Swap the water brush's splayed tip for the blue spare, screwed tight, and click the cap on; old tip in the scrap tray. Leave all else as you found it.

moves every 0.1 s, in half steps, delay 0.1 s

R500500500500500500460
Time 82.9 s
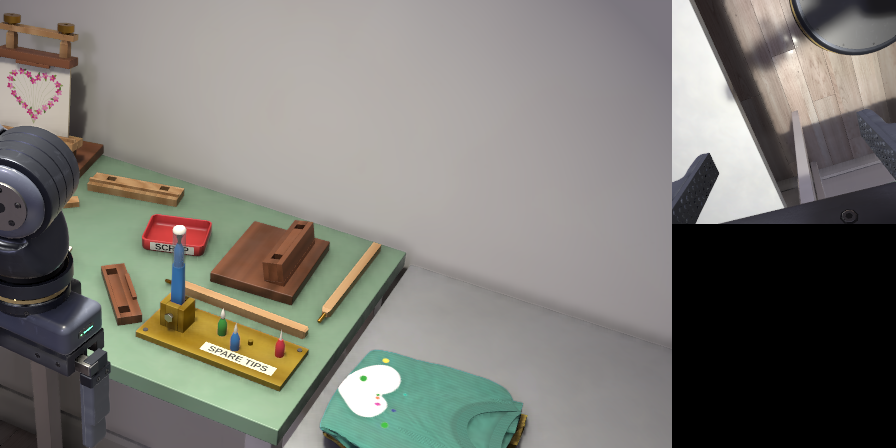C532 R449657408500600500411500546110e372563418

R501500510500504500460
R502500524500512500460
R507500551500518500460
R511500577500520500460
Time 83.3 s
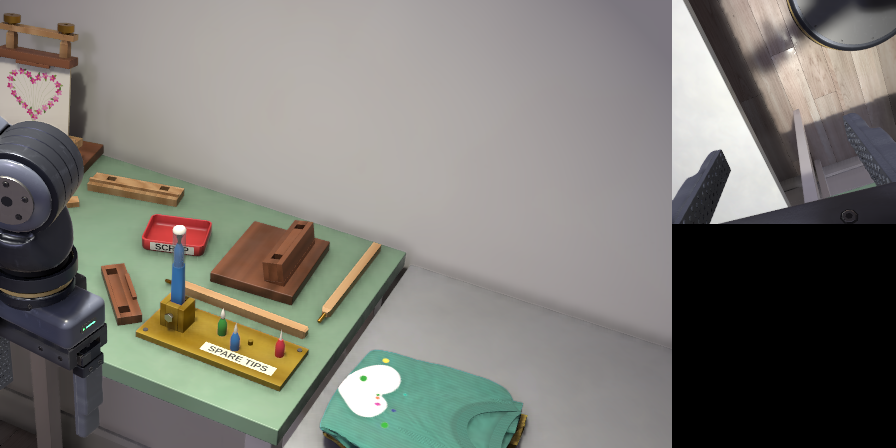C532 R450657411500600500414500551086e373563419

R514502593500522500500
R515502599500522500500
R515500601500524498500
R515500599502526498500
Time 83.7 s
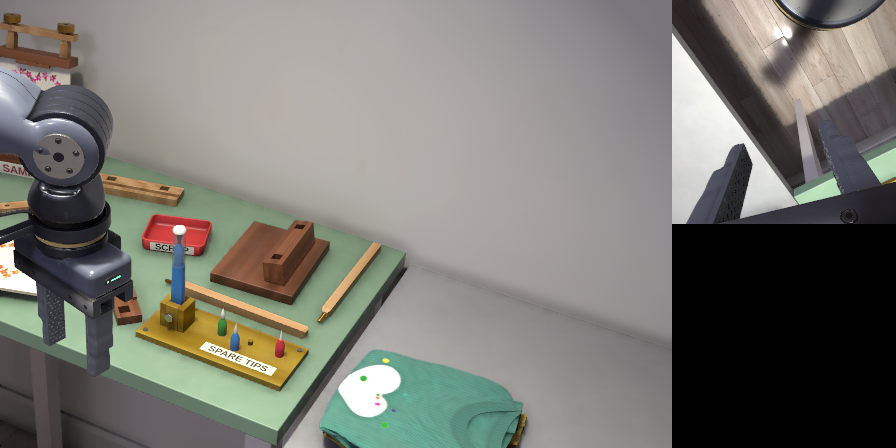C532 R453658434500600499425500566050e376564425

R515502599502528500500
R515502599502528500500
R515500599502528500500
R515500599502528500500
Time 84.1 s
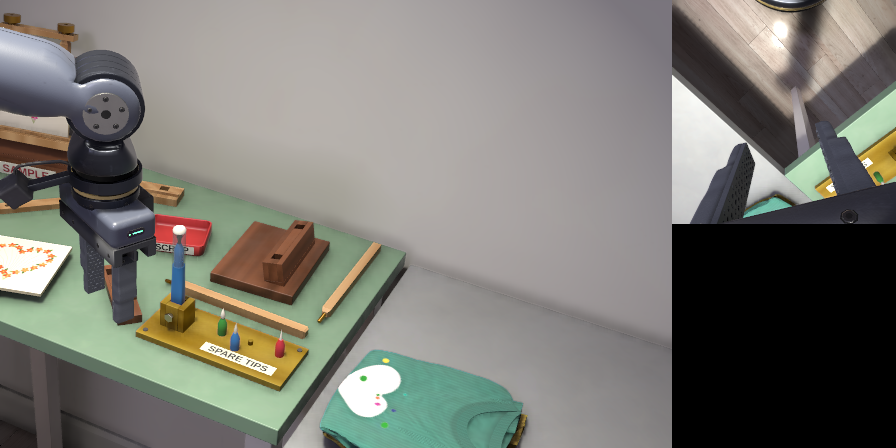C532 R456658456500600500441500580050e381567432

R515502599500528500500
R515502599500530500500
R515500601502530498500
R515500599502528498500
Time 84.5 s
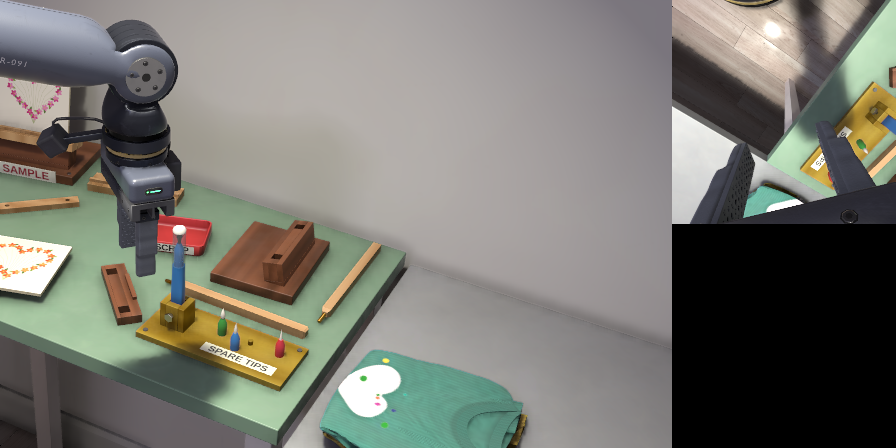C532 R460659478500600500459500591050e388571442

R515500599502526500500
R515500599500524500500
R515500599500524500500
R514502595502522498500
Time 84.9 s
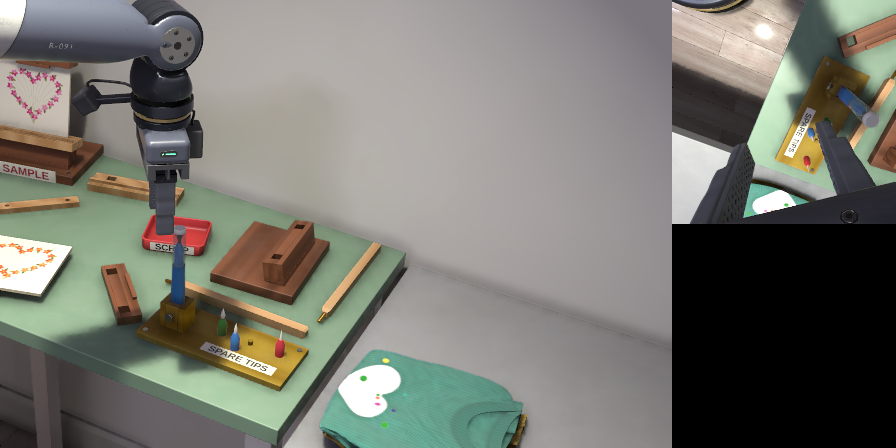C532 R463659500500600499477501597050e395579453

R511502577502520498500
R507500551502518500500
R504498526500512500500
R501498510500506500500
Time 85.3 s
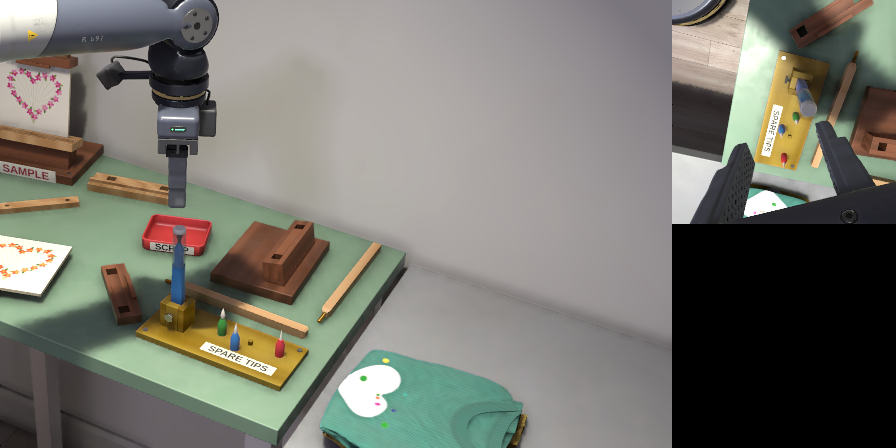C532 R465660512500600499490501600050e399586461

hold
hold
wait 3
R498496496
hold
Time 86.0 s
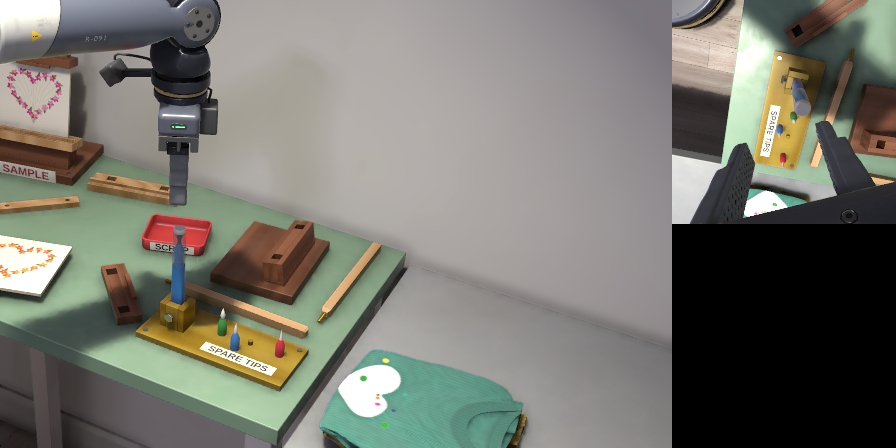C532 R465659513500600500491500600050e399586461

hold
hold
R498512504500512500486
R499530512500526500500
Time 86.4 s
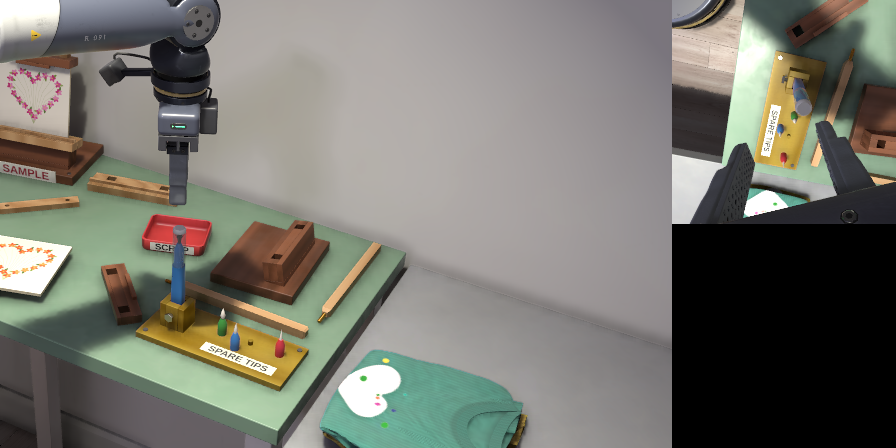C532 R465660513500600500494500600044e399586461

R501552520500536500500
R502564524502542498500
R501564516502544498500
R499558508500546500500
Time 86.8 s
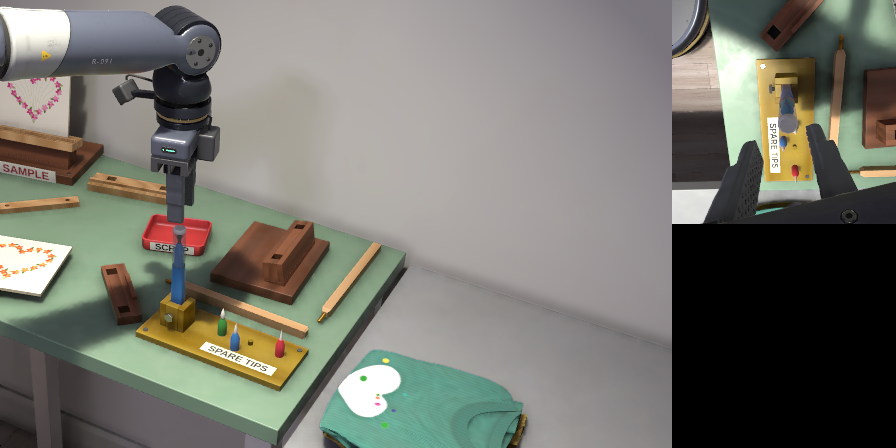C532 R465673517500600500524500597036e401591465

R500554502500546500500
R500552500500542500500
R498544498500538500500
R498532498502532500500
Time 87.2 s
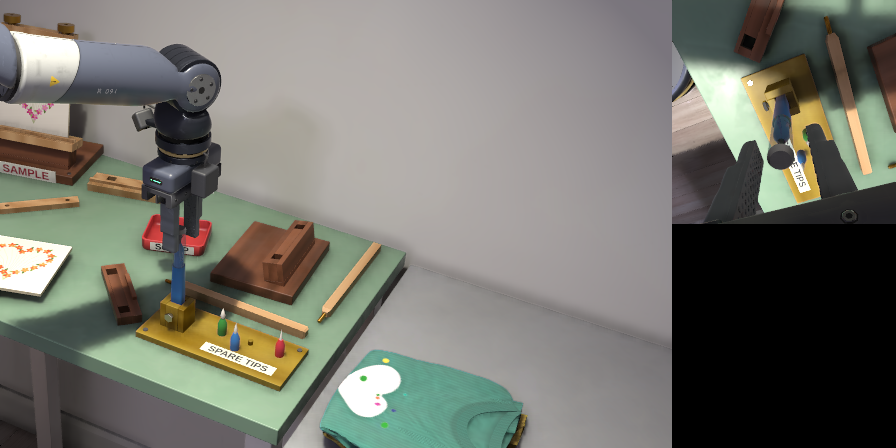C532 R465683518500600499551501586036e403594467

R498516498502518498500
R500506498
R498500498500500500500
hold
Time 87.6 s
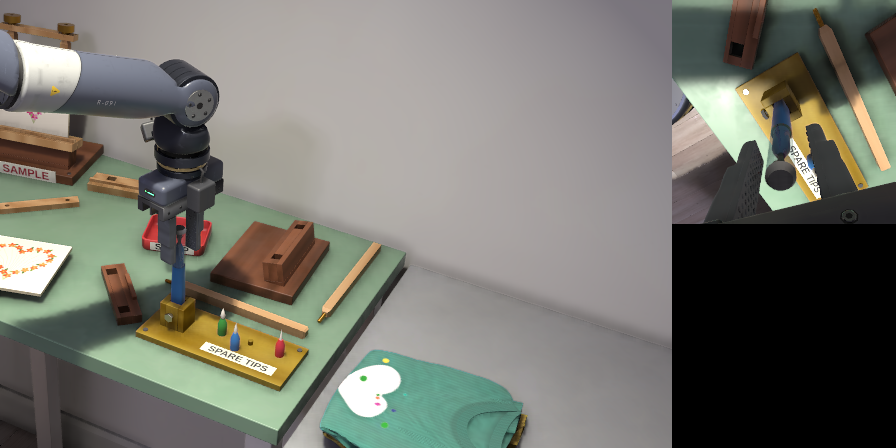C532 R465687518500600500560500580036e404595467

hold
R496492498500500500490
R494486500500500500464
hold
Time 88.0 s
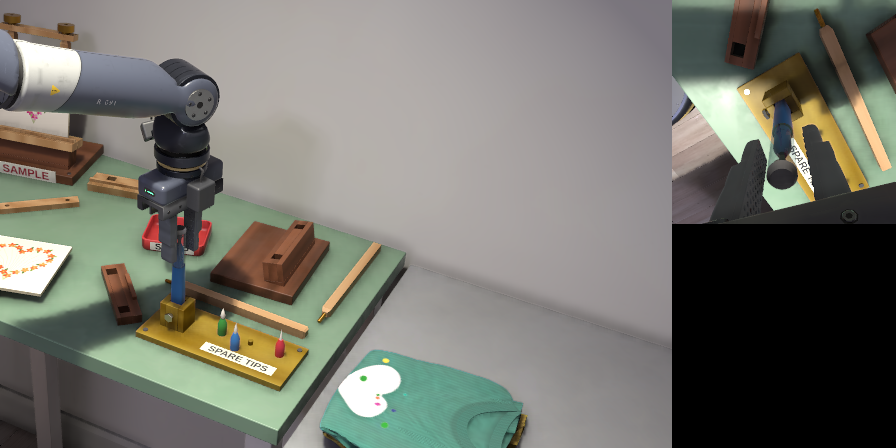C532 R465686518500600500560500580027e404595467

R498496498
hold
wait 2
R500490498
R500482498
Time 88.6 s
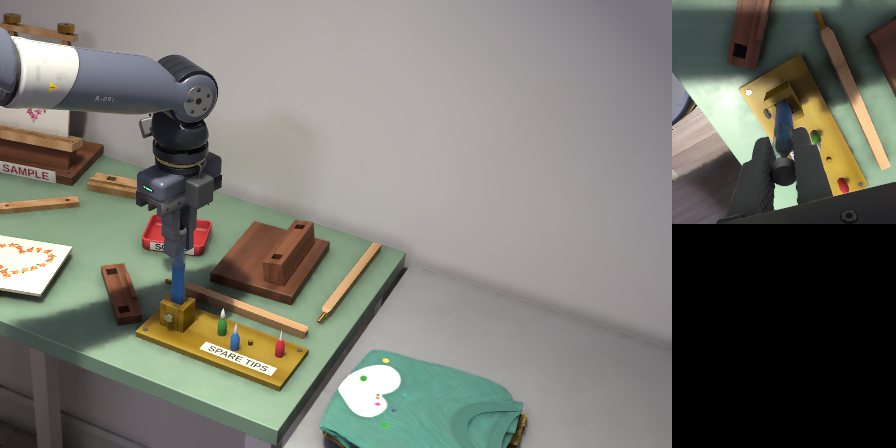C532 R464685518500600500560500580016e403595467

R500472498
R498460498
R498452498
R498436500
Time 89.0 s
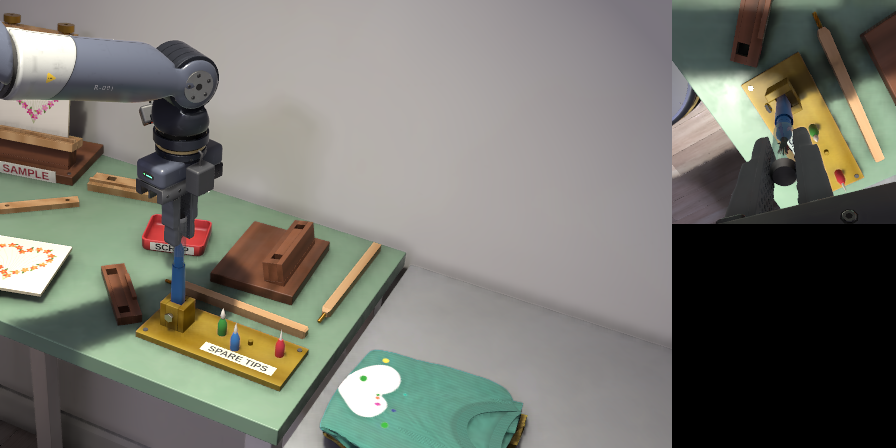C532 R464678518500600500560500580017e402592466

R493434508500502500500
R489444519500504500500
R479472545500512500500
R469502568500520500500
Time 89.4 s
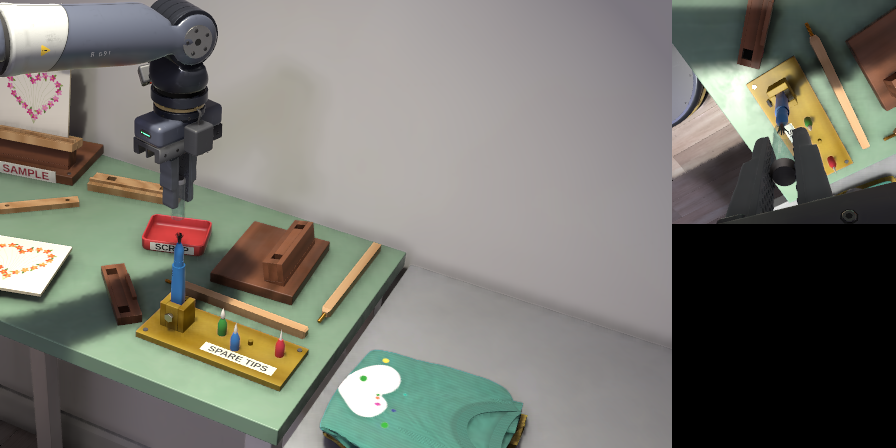C532 R462667523500600500564500577016e400591467

R462520584500526500500
R462524588500530500500
R462528588500532500500
R464536586502534500500
